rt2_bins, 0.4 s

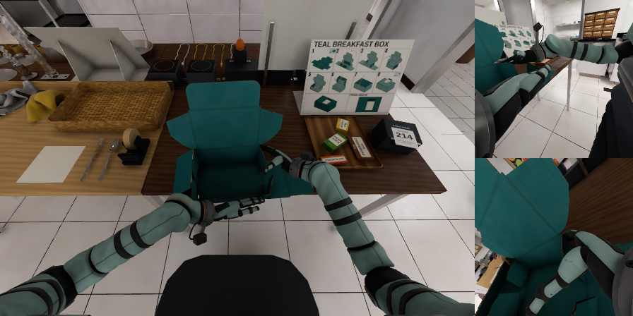R 471 -66 866, -8 99 -9, 94 5 -33, 81, tips 13 -31 89, 18 111 89, 4 110 91. L 266 -27 828, -40 -59 -71, -73 66 -14, 25, tips 47 -87 62, 23 -121 81, 4 -128 87. Base. Head 0 47. Camera 139 0 1350, 57 0 -82, 0 -100 0

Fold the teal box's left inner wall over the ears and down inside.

0 116 127 128 129 119 129 0 128 128 128 128 127 129 128 128 128 135 126 128 128 128 131 176 128 128 128 128 128 128 127 128 127 128 128 128 128 128
